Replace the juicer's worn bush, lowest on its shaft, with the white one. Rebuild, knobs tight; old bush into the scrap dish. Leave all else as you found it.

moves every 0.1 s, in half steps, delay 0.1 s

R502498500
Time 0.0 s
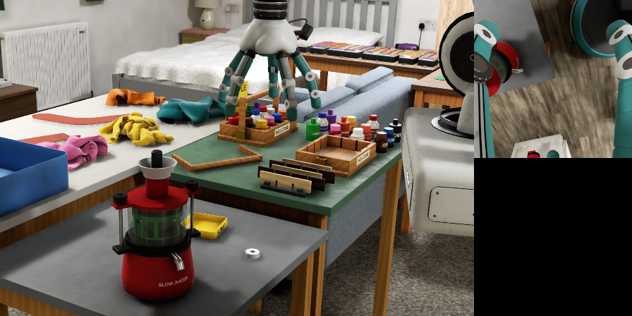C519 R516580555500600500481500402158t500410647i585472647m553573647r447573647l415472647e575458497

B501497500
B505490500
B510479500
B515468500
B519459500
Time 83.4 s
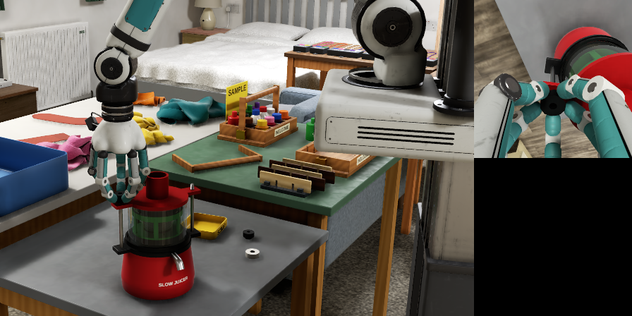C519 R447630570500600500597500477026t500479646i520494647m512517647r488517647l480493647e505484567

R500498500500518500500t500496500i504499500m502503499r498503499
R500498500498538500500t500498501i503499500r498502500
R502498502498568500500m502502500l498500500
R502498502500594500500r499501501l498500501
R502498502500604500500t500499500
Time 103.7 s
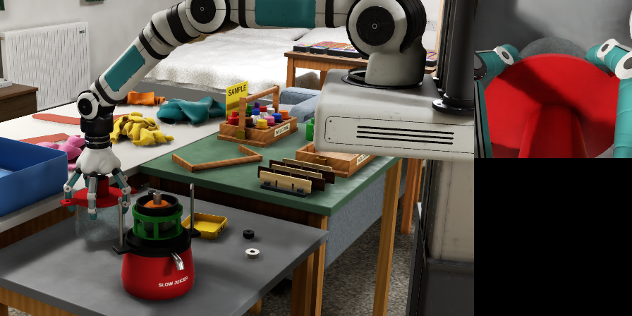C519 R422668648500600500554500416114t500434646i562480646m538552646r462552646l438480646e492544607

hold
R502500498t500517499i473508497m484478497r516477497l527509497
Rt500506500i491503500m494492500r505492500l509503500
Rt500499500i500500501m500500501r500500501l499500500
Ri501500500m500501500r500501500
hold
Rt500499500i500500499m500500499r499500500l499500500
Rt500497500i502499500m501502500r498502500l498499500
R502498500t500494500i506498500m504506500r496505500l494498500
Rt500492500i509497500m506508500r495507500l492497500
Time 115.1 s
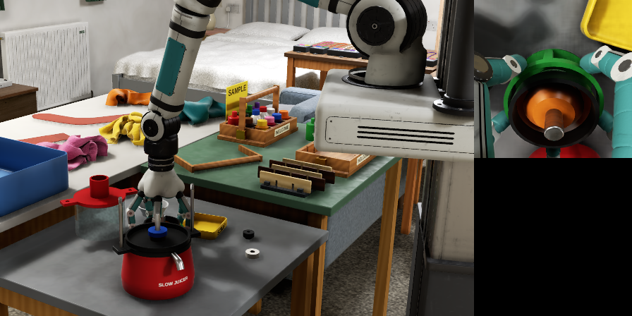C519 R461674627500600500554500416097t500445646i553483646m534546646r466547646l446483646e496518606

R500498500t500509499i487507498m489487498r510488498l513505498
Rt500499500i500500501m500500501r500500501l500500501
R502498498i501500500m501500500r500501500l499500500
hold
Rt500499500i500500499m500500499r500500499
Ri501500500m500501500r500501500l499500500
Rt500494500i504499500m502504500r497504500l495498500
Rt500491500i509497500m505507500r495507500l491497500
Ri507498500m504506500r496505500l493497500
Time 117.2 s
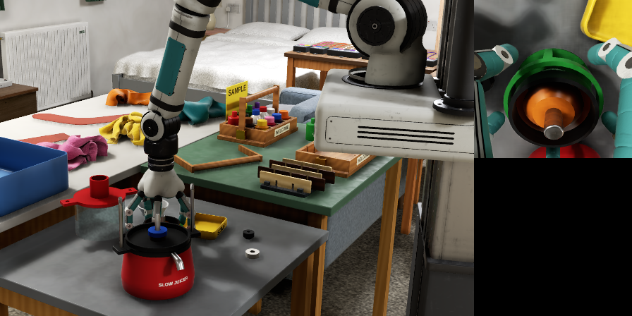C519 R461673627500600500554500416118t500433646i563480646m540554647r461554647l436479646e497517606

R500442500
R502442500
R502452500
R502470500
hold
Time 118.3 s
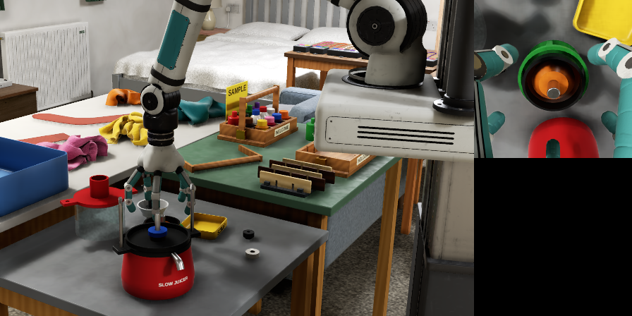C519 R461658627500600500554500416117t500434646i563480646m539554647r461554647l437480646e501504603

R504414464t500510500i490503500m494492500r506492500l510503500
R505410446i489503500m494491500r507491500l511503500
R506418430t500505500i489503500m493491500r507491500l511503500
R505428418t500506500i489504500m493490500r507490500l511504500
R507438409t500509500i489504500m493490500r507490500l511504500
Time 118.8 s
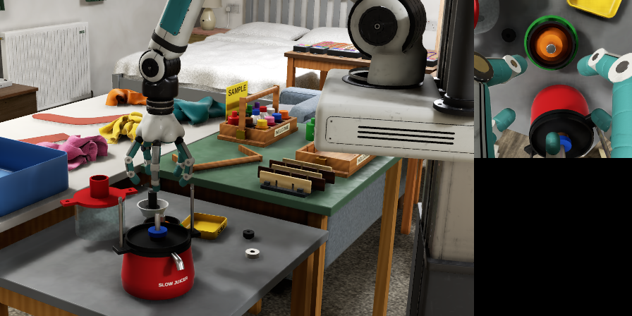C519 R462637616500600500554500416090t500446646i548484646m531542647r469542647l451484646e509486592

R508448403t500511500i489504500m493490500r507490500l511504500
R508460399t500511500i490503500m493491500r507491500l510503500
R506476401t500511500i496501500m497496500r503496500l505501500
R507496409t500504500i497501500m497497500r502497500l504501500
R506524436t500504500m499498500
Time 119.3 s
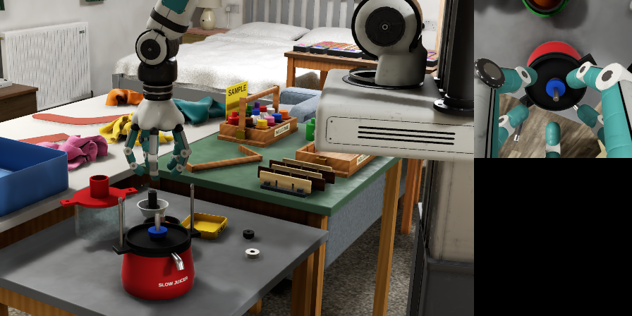C519 R463625590500600501554501416057t500462646i534489646m521529647r479529647l466489647e515475577

R504548466t500504499i493502498m495493498r505493498l507503498
R501556490t500501500i499500500m500499500r501499500l501500500
R502548500t500502499i497501499m498497499r502497499l503501499
R502526502t500500501i502499501m502502501r498502501l498499501
hold
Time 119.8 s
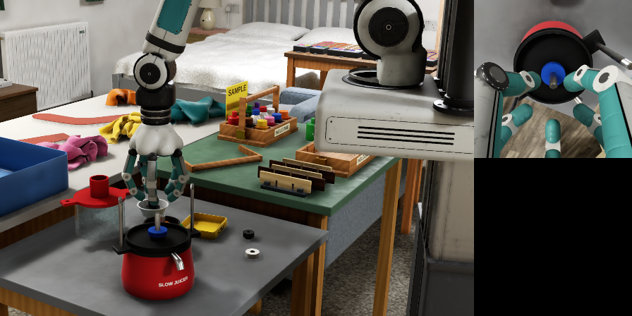C519 R464636581501600500554500416048t500466646i530490646m519525646r482525646l470490646e508481573

hold
hold
R502522502l499500500
R502544502
R502560502
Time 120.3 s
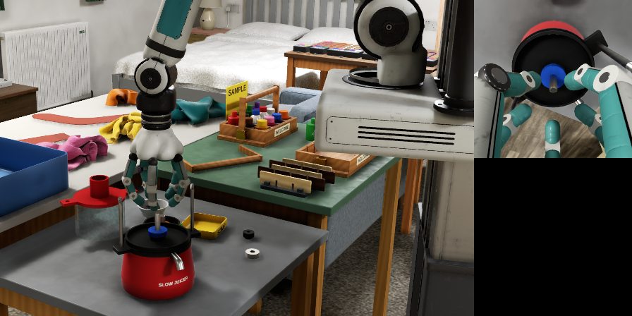C519 R464638581500600500554500416051t500466647i532489646m520527647r480527647l469490647e506483574

R502560502
R502550500
R502534500
R502516502
R504504502
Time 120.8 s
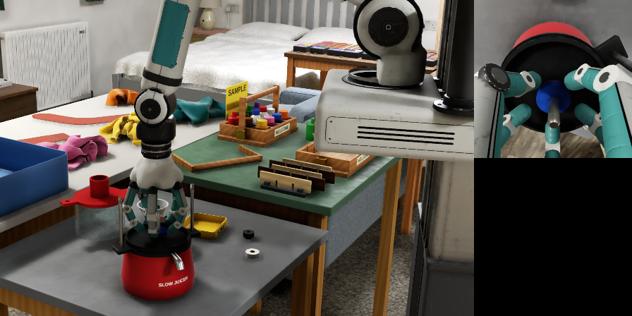C519 R464652581500600500554500416051t500466647i532489646m520527647r480527647l468490647e497494575

hold
hold
Rt500502500i499501500m498498500r502499500l502501500
Rt500506500i496502500m497496500r503496500l505502500
Rm497496500r503496500
Rt500506500i496501500m497496500r503495500l505501500
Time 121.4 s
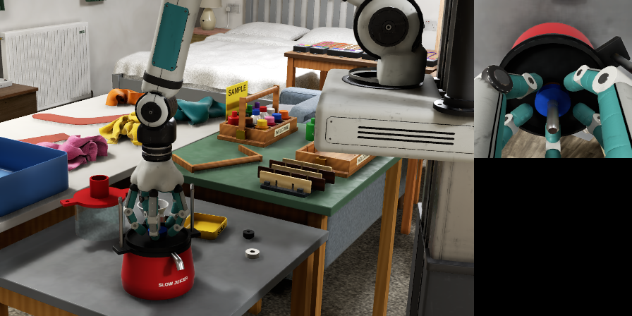C519 R464653581500600500554500416045t500470647i530491646m518524647r482525647l471491647e497494575

Rt500506500i495501500m497496500r503496500l505501500
Rt500506500m497496500r503495500l505501500
Rt500501500i495501500m496495500r501499500l505502500
Rt500500499i495502500m499499499l501500500
Rt500504499i499501500m498497499r502497499l502501499
Rt500509497i495502497m495493496r506492496l508503496
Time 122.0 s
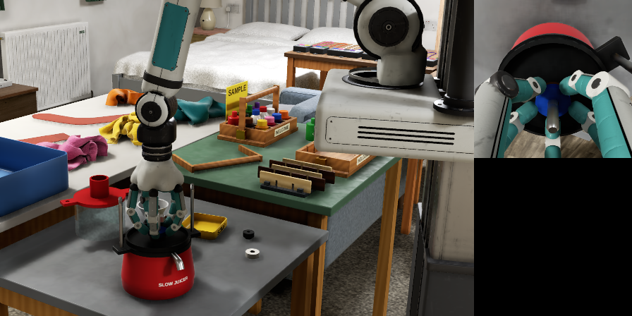C519 R464653581500600500554500416037t500474647i524492647m515521648r484522648l475492648e497494575

Rt500512495i489504494m491488493r509487493l514505493
Rt500514494i485505492m489485491r511485491l517505492
R502498500
R502488500t500513494
R502476500
R502458502
R502446502
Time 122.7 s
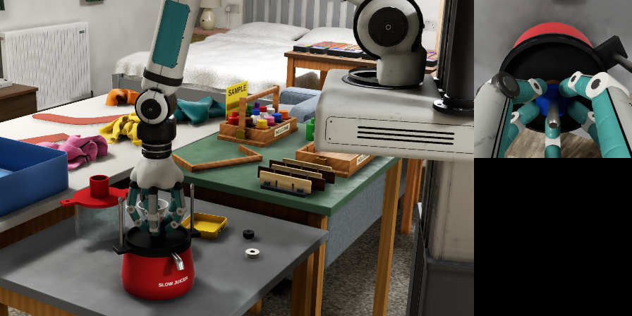C519 R464651581500600500554500416033t500476647i523493646m515520647r485520647l477493646e498492575

R502446500
R502456500
R502476502
R502490502
Ri487504493m488487492l515505492
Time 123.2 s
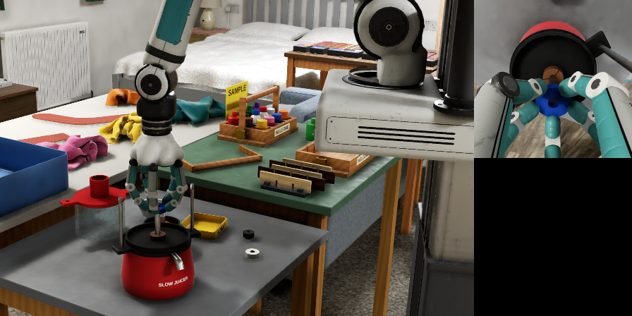C519 R464640581500600500554500416033t500476647i523493646m515520647r485520647l477493647e505484574

hold
R502496502
R504478502500502500500
R508456506
R525436519500504500500i493502497m495492495r505494496l508503496
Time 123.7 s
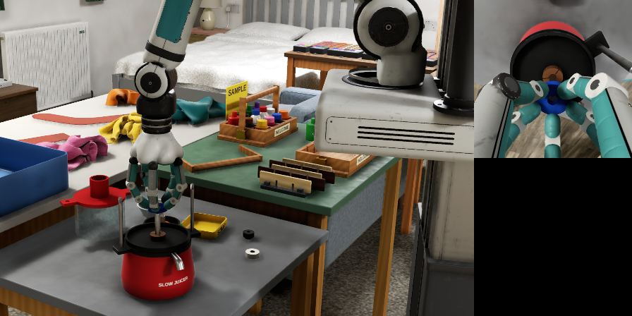C519 R464638581500600500553500415016t500484644i516495642m509513643r491512643l485495643e506483574

R544430534500508500500m498496498r502497499
R550452539t500494505i509498506m505506506r495507506l492498506
R529482524t500496505i506498506m503505506r497505506l494499506
R508498508500502500500t500499503m502502504r498503504l497499504
Rt500504501i499500502m499498502r501499502l502500502
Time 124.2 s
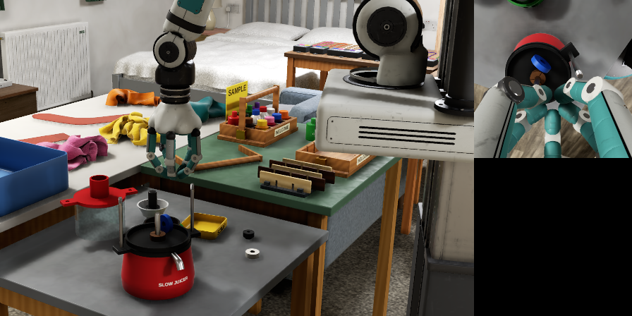C519 R472625587500600500550500413016t500484646i517495645m509512645r490513645l485495645e518473576

R502498500500500500500t500505500i496501500m497496500r502497500l504501500
R502498500t500505500i495502500m497496500r503496500l505502500
Rt500505500i495502500m496495500r503496500l505502500
R502498502t500505500i495502500m496496500r503496500l505502500
R502498502t500506500i495502500m495494502r504495500l506502500
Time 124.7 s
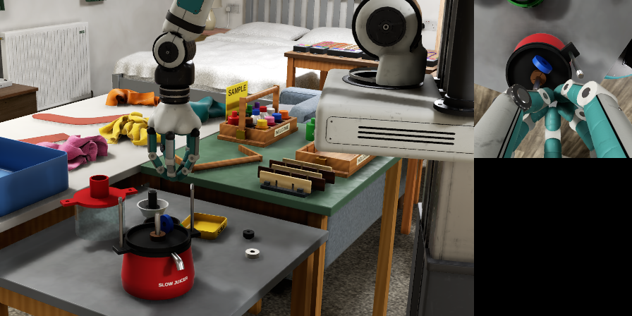C519 R472626587500600500549500413007t500490647i514496647m507509647r492510647l488496647e518473575

R502502502500498500500t500497499i499500499m499498501r500500499l500499499
R498514502500490500500t500493498i502499498m503505496r498503498l496498498
R492522504500482500500t500490499i506498499m508511498r496506498l493497498
R486524507500478500500t500489499i509498499m508511497r494508499l491497499
R484524509500476500500t500489500i511497500m508511499r493509500l489497500
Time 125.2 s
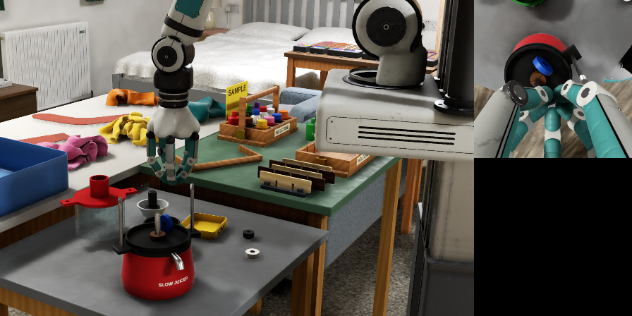C519 R471628588500600500555500417013t500485647i514495646m508511647r491512646l486495647e516475576

R486524509500476502500t500490500i510497500m506508499r494509500l490497500
R488526509500480502500m504506500
R494528504500488500500
R496528502
R500528502
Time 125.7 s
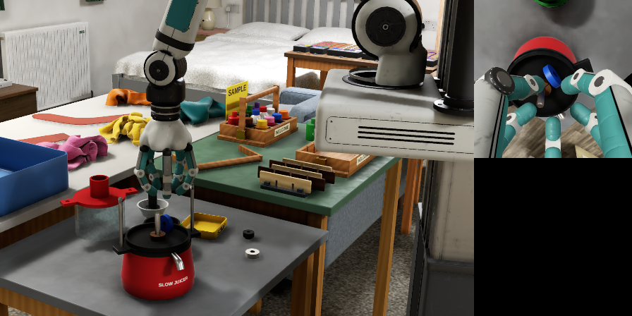C519 R467635589500600500569500428040t500471647i527492646m517523647r484523646l474492646e509481578

R502526502
hold
hold
R502498500
hold
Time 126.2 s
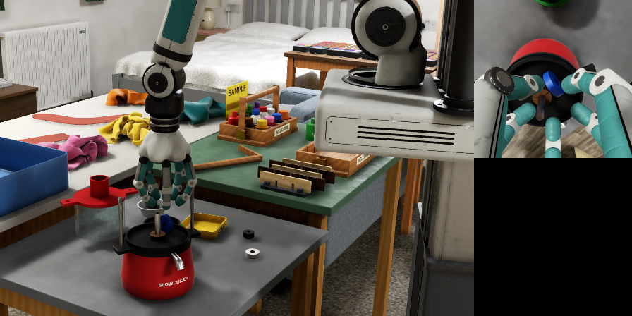C519 R467641589500600500570500428041t500471647i527491646m517523647r483523646l473491646e506484579

hold
R502510502
R502522502
R502528500
R502528500
R502528500
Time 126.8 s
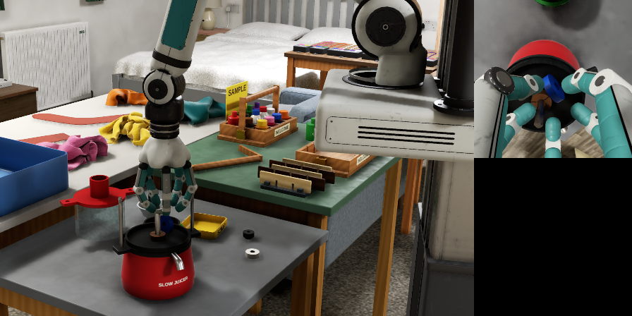C519 R467645589500600500570500428041t500471647i527491646m517523647r483523646l473491646e503487580

R502528502
R502522502
R504518500
hold
R502502500
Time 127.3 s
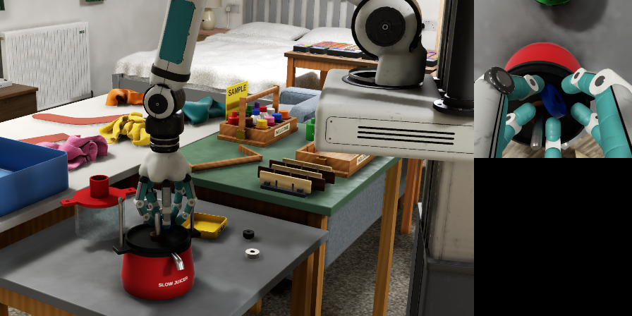C519 R467652589500600500570500428041t500471647i527491646m517523647r483523646l473491646e499493581

hold
hold
Rt500504500i497501500m498497500r501498500l503501500
Rt500505500i496501500m497496500r502497500l504501500
Rt500505500i496501500m497496500l504501500
Rt500505500i495501500m497496500r502497500l504501500
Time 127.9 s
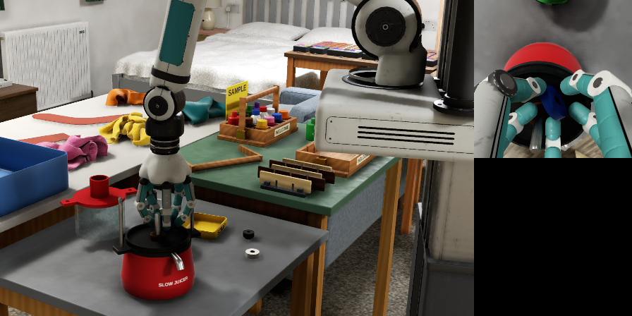C519 R467652589500600500570500428035t500475647i524492647m515521647r485521646l476492646e499493581

Rt500505500i495501500m497496500r502497500l504501500
Rt500505500i495502500m497496500r502497500l504501500
Rt500505500i495502500m497495500r502497500l505502500
Rt500505500i495502500m497495500r502497500l505502500
Rt500505500i495502500m496495500r503496500l505502500
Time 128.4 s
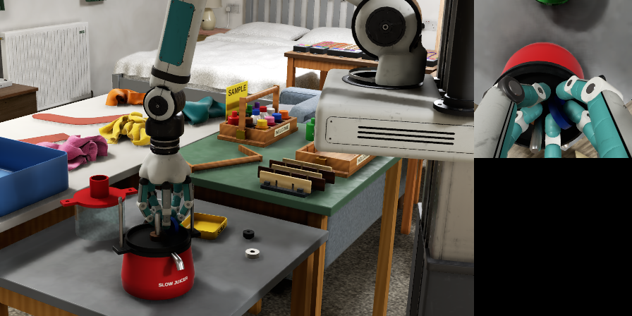C519 R467652589500600500570500428022t500483647i518494647m511515647r487517646l482494647e499493581

Rt500505500i495502500m499500499r500501500l505502500
Rt500505500i495502500r500501500l505502500
Rt500505500i494502500l505502500
Rt500505500i494502500m499500500l506502500
Rt500506499i493502500m499500500l506502499
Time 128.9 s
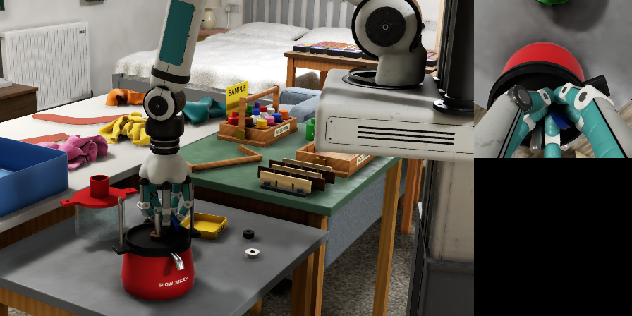C519 R467652589500600500570500428017t500490647i511497648m511514647r487517647l487497648e499493581

Rt500503498i491502500m498499499r502499499l504500498
Rt500504497i492501495m496495497r504496498l507501496
hold
Rr503496498
Rm497497498
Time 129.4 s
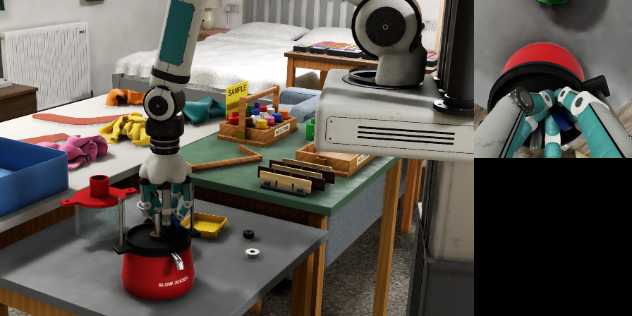C519 R467652589500600500570500428014t500492647i510499648m511513646r488516646l489498648e499493581

hold
Ri493500496
R502494502i494500496
R502486502
R502478502
R502476500
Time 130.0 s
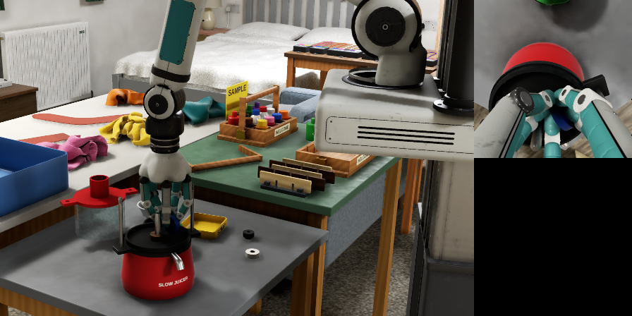C519 R467651589500600500570500428013t500492646i510499647m511513646r488515646l489498648e500492581

R502482500l506501496
hold
Rt500502498
R502498502l506501497
Ri494501497
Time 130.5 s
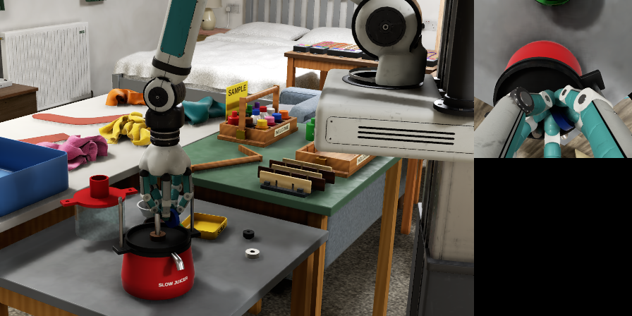C519 R467648589500600500570500428013t500492646i510499647m511513646r488515646l489498647e502489580

hold
hold
R502480500i495501497
R502458500
R502436502
R500428502
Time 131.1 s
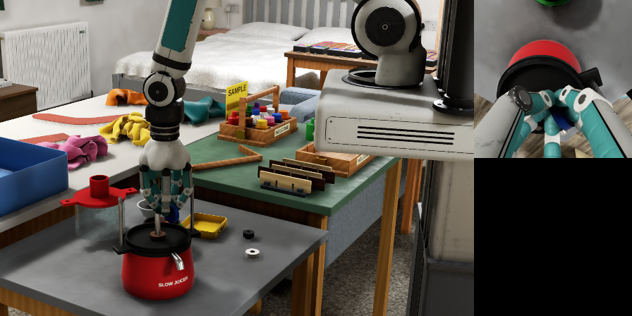C519 R467644589500600500570500428013t500492646i510499647m511513646r488515646l489498647e504486580

R482448507504494496500
R461480512510488491500
R439514518513484487500
R429534520513484487500
R427546522513484487500
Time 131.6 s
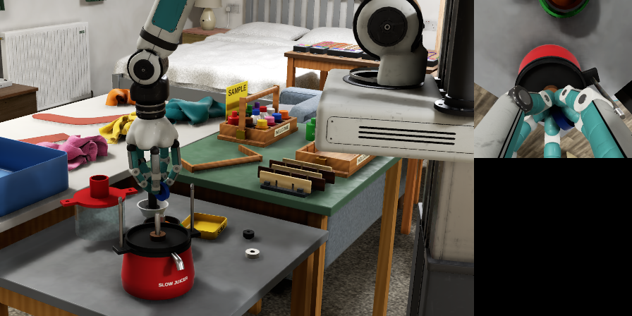C519 R460635592505600506575500433013t500492646i510499647m511513646r488515646l489498647e506484577

R431550522515484489500
R433554520516484491500
R435556520516482491500
R435558520516482491500
R437560518518484493500
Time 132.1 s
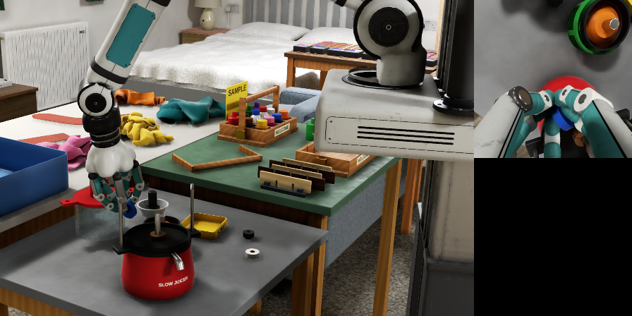C519 R441649598514597521584499445013t500492646i510499647m511513646r488515646l489498647e491505575

R439562518518484493500
R443564517518484493500
R447566517518482493500
R451568515518482495500
R467562510516484495500
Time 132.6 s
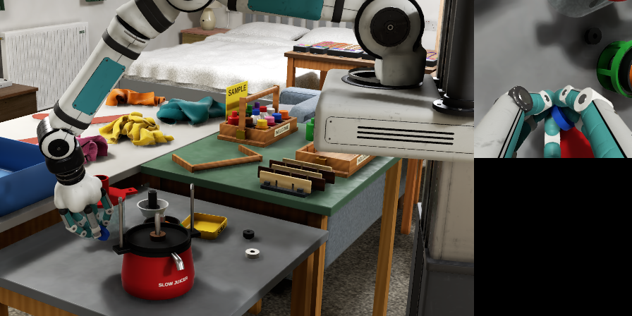C519 R424666603518591538591500459013t500492646i510499647m511513646r488515646l489498647e482533572

R484552505516484495500
R494536502512488497500l505501497
R500526500
R502514500
hold
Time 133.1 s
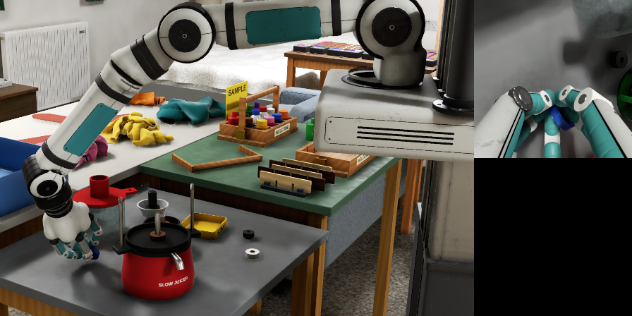C519 R419678604517585550595500469013t500492646i510499647m511513646r488515646l489498647e481552568

hold
hold
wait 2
Rt500499499i498500498m498498498r502499499l503500498
Rt500490501i507497500m501503500r499503500l495498500
Rt500482501i516494500m505508500r496507500l487495500
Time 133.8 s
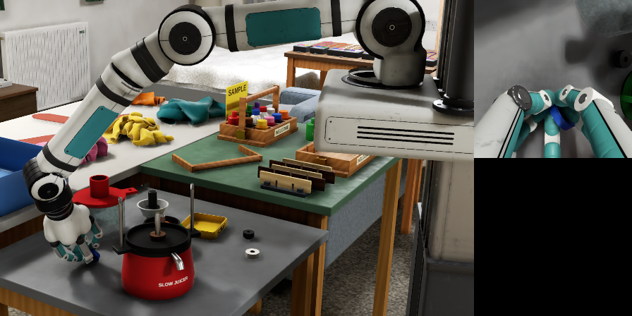C519 R419679604516585550595500469014t500490645i511499647m511513646r488515646l488497647e481553568

Rt500482501i517494501m505509501r496507501l485495501
Rm505507501r497506501l489496501
Ri505497500m502504500l494498500
Rt500499500r499501500
hold
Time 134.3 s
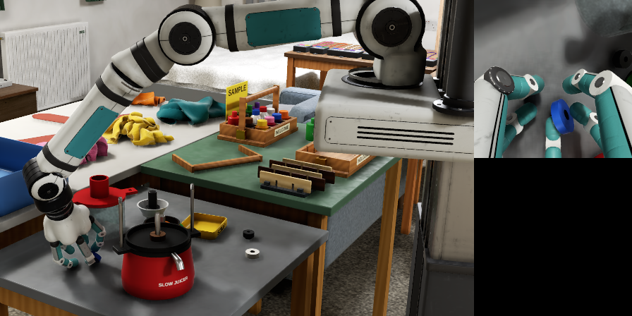C519 R419679604516585550595500469040t500471647i527492647m516522647r484523647l474492647e481552568

Rl500499500
hold
Rt500501500i499500500
R500498500
R500498498
